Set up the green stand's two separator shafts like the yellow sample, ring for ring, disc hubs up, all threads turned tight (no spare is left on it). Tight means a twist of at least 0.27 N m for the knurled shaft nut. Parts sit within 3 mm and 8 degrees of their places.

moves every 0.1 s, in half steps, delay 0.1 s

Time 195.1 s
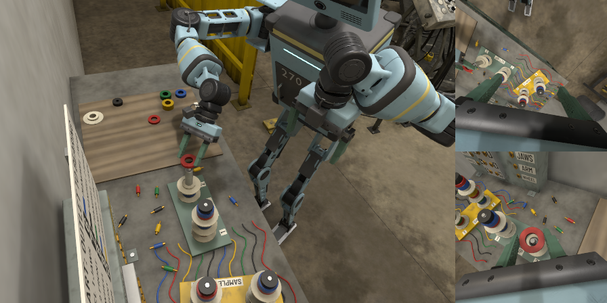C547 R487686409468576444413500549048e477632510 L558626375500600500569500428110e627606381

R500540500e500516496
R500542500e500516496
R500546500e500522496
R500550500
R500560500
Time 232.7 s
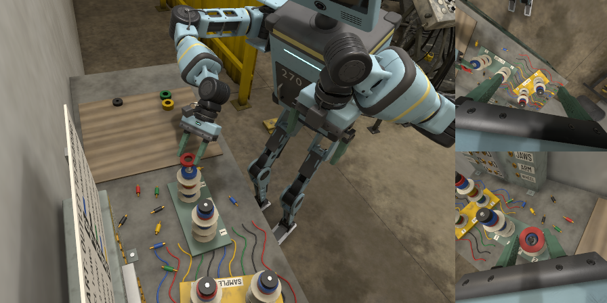C547 R487686409468577444412499548048e476630511 L558626374500600500569500428110e627606381

R500500500
hold
hold
R500510500
R502522500
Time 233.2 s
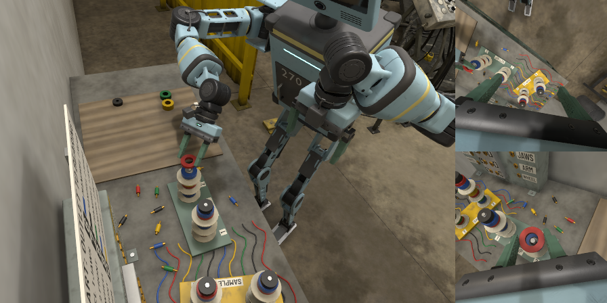C547 R487686409469577444412499548048e477631510 L558626375500600500569500428110e627606381

R502534500498500498500
R500538500
R498534500
R500524500
R502514500
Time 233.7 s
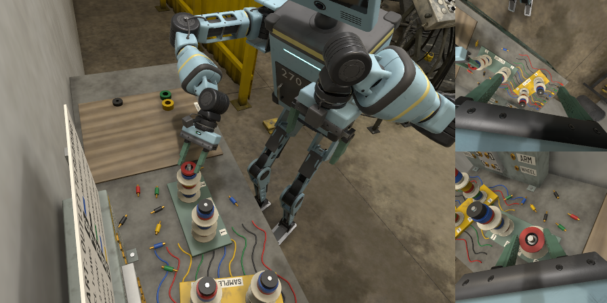C547 R487695409469577443412500548048e477636509 L558626375500600500569500428110e627606381

hold
hold
hold
R502504500502498500514
hold
R500502500500500498500
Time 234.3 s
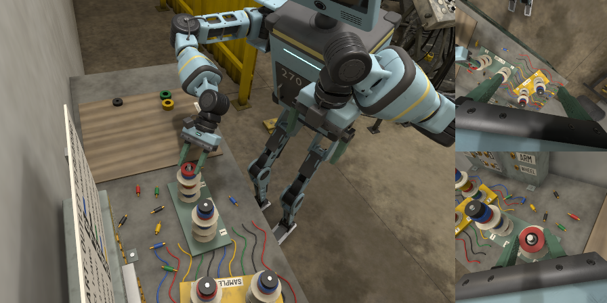C547 R487695409469577444412499548055e477637509 L558626375500600500569500428110e627606381

hold
R503494508
R508486521e494484513
R505482541
R495482564502496498500
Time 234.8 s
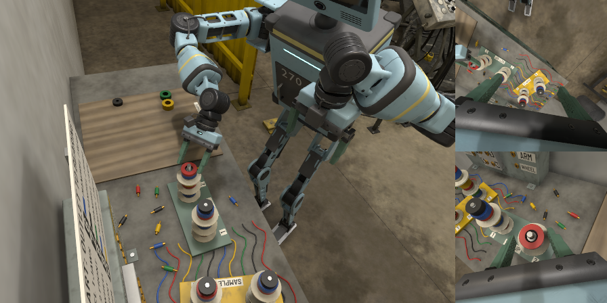C547 R488694411469577444412500548062e476635511 L558626375500600500569500428110e627606381

R477486580506490497500
R460494588508486497500e471484595
R448504587511482495500e477486600
R442510584513480495500e483494597
R438514582515478496500e490498591
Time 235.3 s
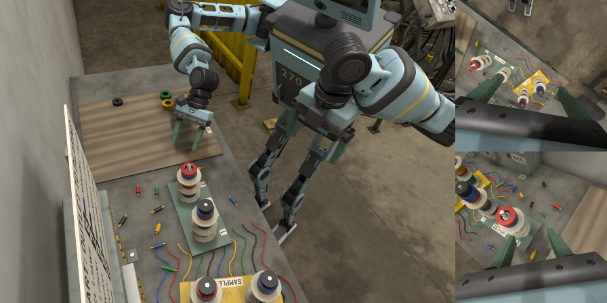C547 R481692432477581446408500539062e469631533 L558626375500600500569500428110e627606381

R436518581515476496500e495504584
R435518579517474496500e500504572
R435524579519474496500e503506563
R433522577518472498500
R433528579520470498500
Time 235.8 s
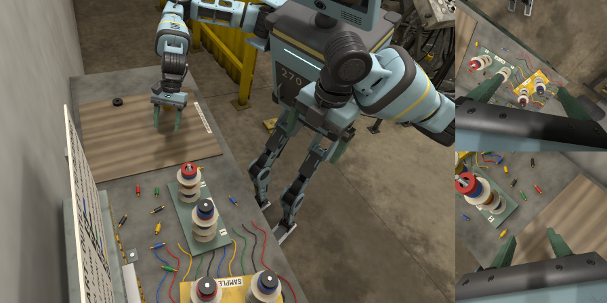C547 R464696455492589454401500517062e468632555 L558626375500600500569500428110e627605382

R431524577518470500491
R429524576520470502500
R429526574520470502500
R429526574520470502500e500506504
R429526576520472504500e500502502
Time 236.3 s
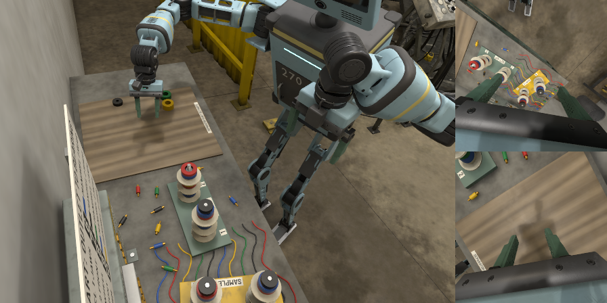C547 R445704476504596471401500489053e469636563 L558626375500600500569500428110e627605381

R429524576517472506500e498504498
R429522576517472506500
R431526579517474506500
R431526577515476508500
R431526579513478508500
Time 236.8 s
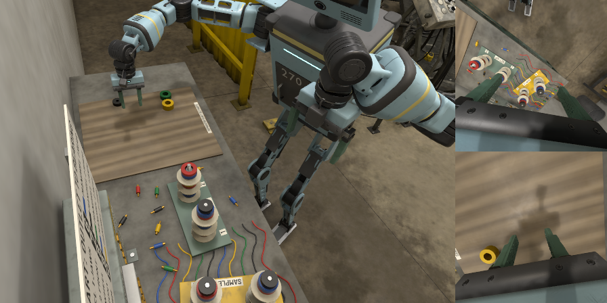C547 R425710498505599488407501463053e469638563 L558626375500600500569500428110e627606381

R433524579513480508500
R435524579511482507500
R444520566507486505500
R462514548506490503500
R479506526504494502500
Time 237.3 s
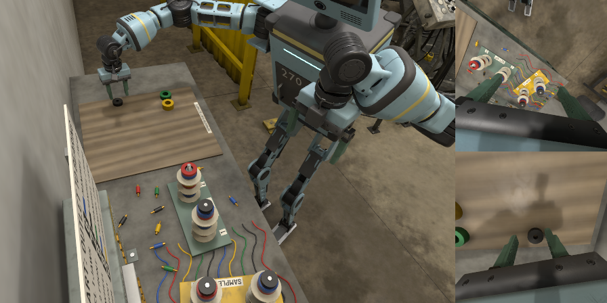C547 R408717519501600499415500447053e468642561 L558626375500600500569500428110e627606381

R491502509
hold
hold
R498518500
R496538500498502502500
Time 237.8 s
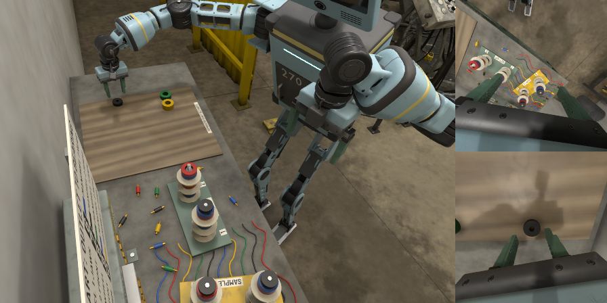C547 R405718522500600501416501445053e468643560 L558626375500600500569500428110e627606381

R498546500
R498542502
R500532500
R500520500
R500508500
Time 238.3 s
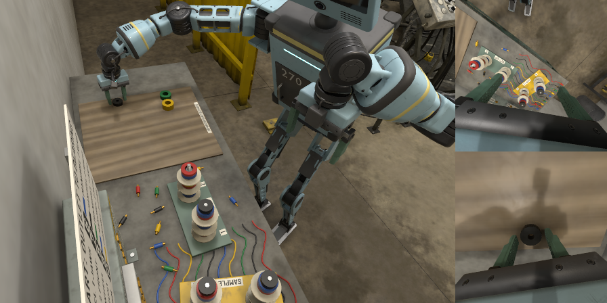C547 R404728522499600500416499446053e468648558 L558626375500600500569500428110e627606381

hold
hold
hold
R500500500500500500460
R500500500500500500460
R500500500500500500460
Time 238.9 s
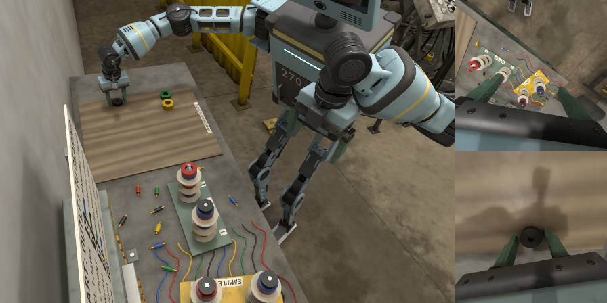C547 R404729522499600500416499446046e468649557 L558626375500600500569500428110e627606381

R500500500500500500490
R500500500500500500490
R500500500500500500490
R505496493e498490498
R515492478502500498500
R531482453500496498500
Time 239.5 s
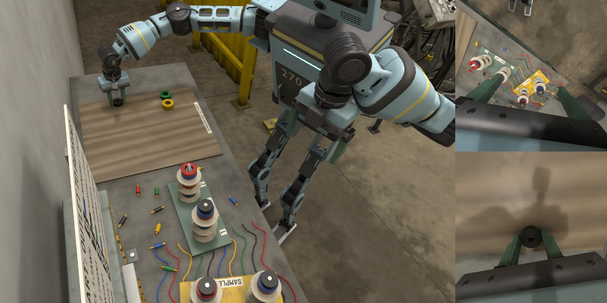C547 R405729521500600500416500446041e468648557 L558626375500600500569500428110e627606381

R548472431500492500500
R555464420500488500500
R560464416500484498500
R560466414500480498500
R558466412500476500500e498476468
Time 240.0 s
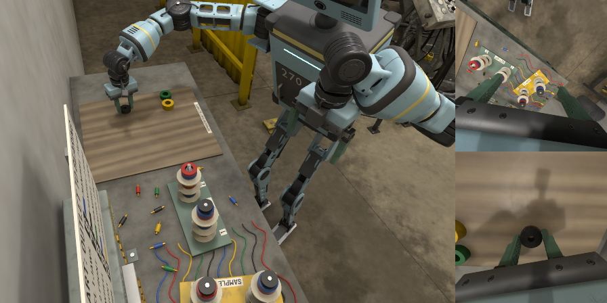C547 R419721501500600501422501437041e468643556 L558626375500600500569500428110e627606381

R560466412500474500500
R560464414500474500500
R560464414500472500500
R560466414500470500500
R560466414498470500500
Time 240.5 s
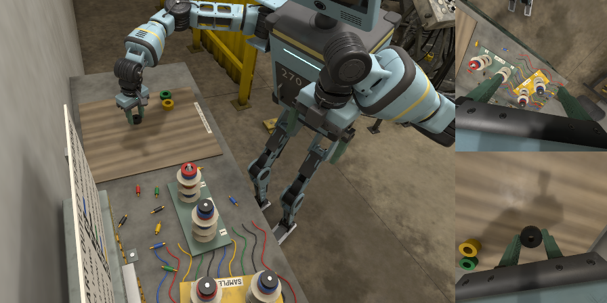C547 R435712477500600501441501419041e467637545 L558626375500600500569500428110e627606381

R560466414500470498500e509482439
R560466414500468498500e512482431
R560466414500468500500e516484431
R560466414500470500500e520486432
R560466414498470500500e524484430
